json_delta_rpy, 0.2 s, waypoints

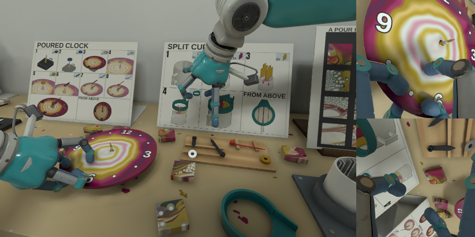R 477 -327 1000, 49 -6 -87, 16 99 2, 36, tips 0 -25 111, 92 0 112, 0 25 111, -92 0 112. L 471 -37 905, 22 -64 -74, 24 -69 68, 13, tips 0 23 118, 19 0 91, 0 -3 117, -19 0 91. Base. Head -34 27. Camera 153 -51 1152, 74 -49 -45, -55 -83 0

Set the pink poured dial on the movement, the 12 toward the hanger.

{"right": {"position": {"x": -0.1, "y": 0.0, "z": 0.0}, "thumb": {"thumb_x": 0.0, "thumb_y": 0.1, "thumb_z": 0.0}, "index": {"index_x": 3.9, "index_y": 0.0, "index_z": -3.9}, "middle": {"middle_x": 0.0, "middle_y": -0.8, "middle_z": -0.1}, "ring": {"ring_x": -2.9, "ring_y": 0.0, "ring_z": -2.8}}, "left": {"position": {"x": -0.7, "y": -0.3, "z": -4.4}, "rotation": {"roll": -0.1, "pitch": 0.0, "yaw": 0.0}, "grip": 0.00, "thumb": {"thumb_x": 0.0, "thumb_y": -0.3, "thumb_z": 0.1}, "index": {"index_x": 0.5, "index_y": 0.0, "index_z": 0.7}, "middle": {"middle_x": 0.0, "middle_y": 15.3, "middle_z": -13.3}, "ring": {"ring_x": -0.5, "ring_y": 0.0, "ring_z": 0.7}}, "head": {"pan": 0.1, "tilt": 0.0}}
